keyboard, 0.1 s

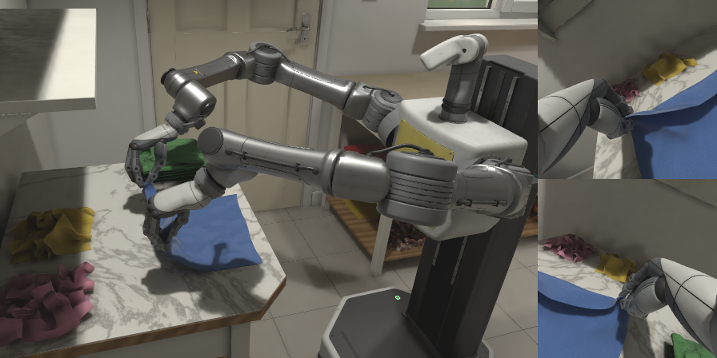R -272 571 990, -9 95 -30, -95 -17 -27, 0, tips 18 45 133, 25 59 136, 6 62 136, -11 54 132. L -183 572 767, -19 98 3, 93 17 32, 0, tips 18 -47 132, 26 -57 136, 6 -56 135, -11 -51 132. Base. Camera 1457, 2 49 87, 100 -5 0

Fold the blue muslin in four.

R> a2 L> a2 s1
